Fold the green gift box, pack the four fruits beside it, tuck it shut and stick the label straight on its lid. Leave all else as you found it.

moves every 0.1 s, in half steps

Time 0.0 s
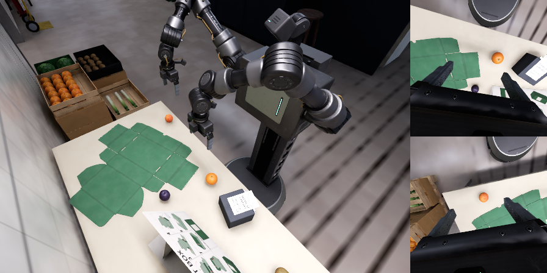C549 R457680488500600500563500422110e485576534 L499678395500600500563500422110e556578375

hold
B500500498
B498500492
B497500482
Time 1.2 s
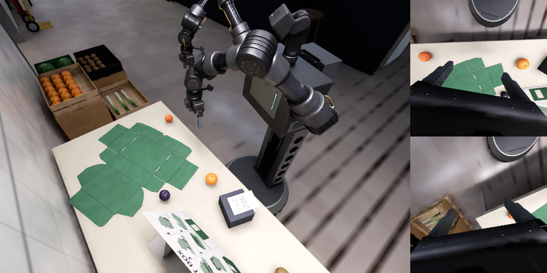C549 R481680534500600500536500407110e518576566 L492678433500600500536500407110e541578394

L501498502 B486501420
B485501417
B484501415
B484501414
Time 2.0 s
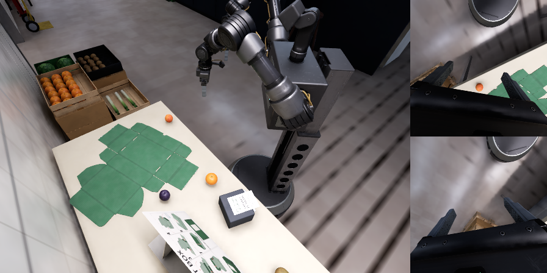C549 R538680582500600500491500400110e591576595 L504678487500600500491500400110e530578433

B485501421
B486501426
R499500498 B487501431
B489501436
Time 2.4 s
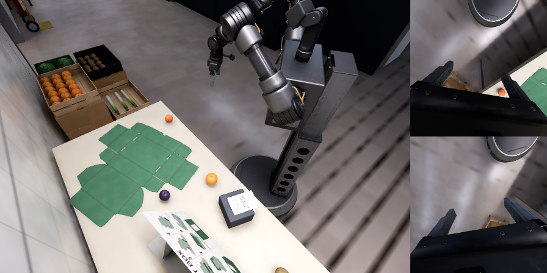C549 R577680596500600500467500405110e626576596 L520678511500600500467500405110e532578451

B490501443
B491501450
R498498499 L499500496 B492501457
L499500496 B494501465
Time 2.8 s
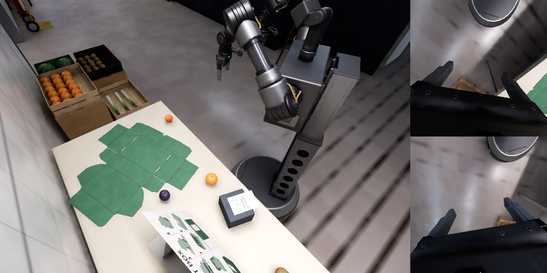C549 R599680600500600500454500411110e650576592 L531678524500600500454500411110e535578463

B495501474
R496500499 B497501482
R496500499 L497500497
R496500499 L498500499 B503501498
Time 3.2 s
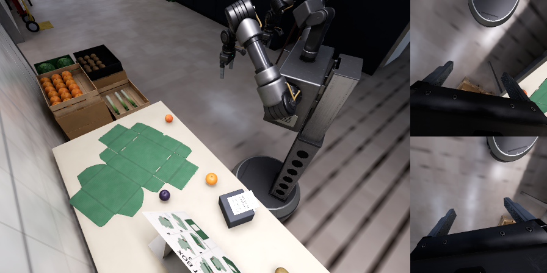C549 R606680600500600500451500413110e659576590 L535678527500600500451500413110e537578467

B509501501
B519501502
L496502501 B529501502
B538500501
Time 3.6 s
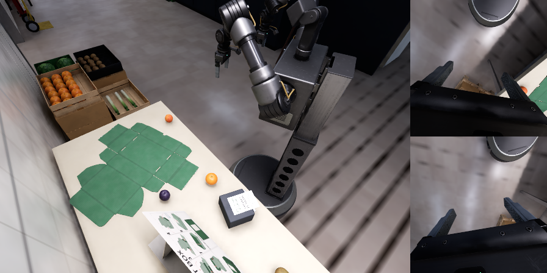C549 R596680604500600500452500412110e651576594 L526678530500600500452500412110e531578469

B545500501
B553500503
B559500506
B565500506
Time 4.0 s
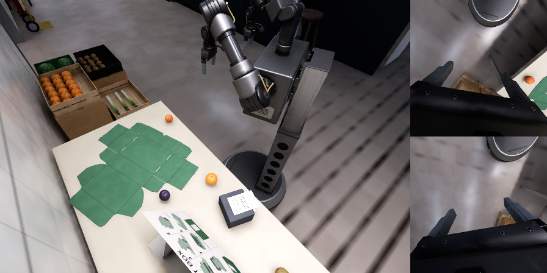C549 R578680613500600500453500412110e631576604 L509678538500600500453500412110e512578478

B568501508
B571501508
B572501508
B574500507
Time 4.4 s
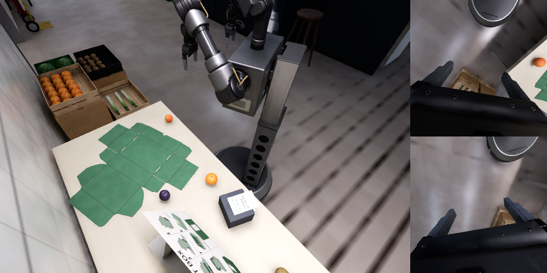C549 R548680626500600500455500411110e601576618 L481678549500600500455500411110e486578489

B572500508
B570500508
B567501509
B563500507
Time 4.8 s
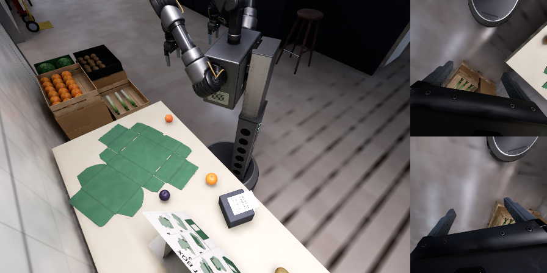C549 R519680638500600500457500410110e572576632 L453678560500600500457500410110e460578500

B557500506
B550500505
B542500506
B533500504
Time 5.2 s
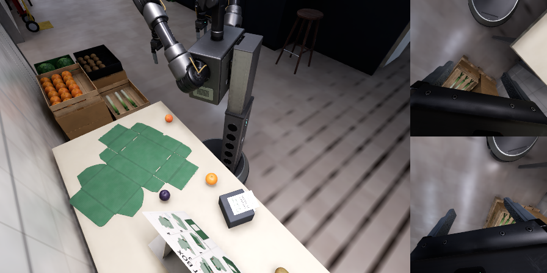C549 R497680647500600500459500409110e551576641 L433678567500600500459500409110e440578508

B524500504
R505498496 B515500503
hold
B501500506
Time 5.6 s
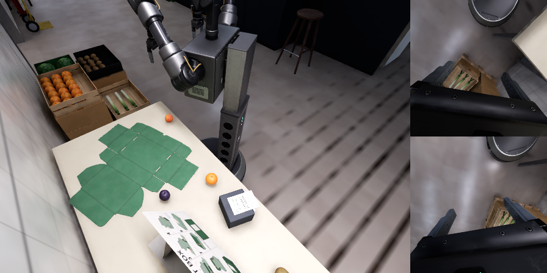C549 R490680649500600500459500409110e544576644 L426678570500600500459500409110e434578510

B500500514
B500500523
L495502497 B500500530
R493500498 B500500538
